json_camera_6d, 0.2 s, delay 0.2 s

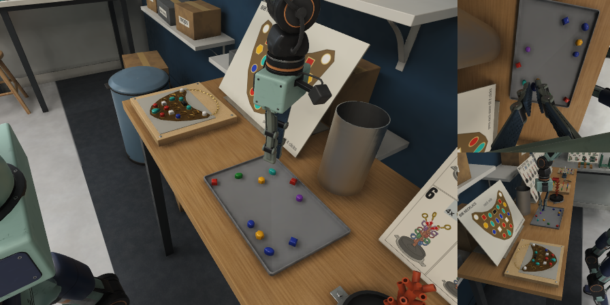R 93 -3 628, -1 78 63, -59 50 -63, 11. Base. Camera 489, 2 -77 -63
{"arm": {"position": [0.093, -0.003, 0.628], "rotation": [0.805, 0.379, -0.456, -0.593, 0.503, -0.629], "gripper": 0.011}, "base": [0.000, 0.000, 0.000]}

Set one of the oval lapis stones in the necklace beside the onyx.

{"arm": {"position": [0.027, -0.064, 0.675], "rotation": [0.946, 0.217, -0.242, -0.325, 0.592, -0.738], "gripper": 0.000}, "base": [0.000, 0.000, 0.000]}
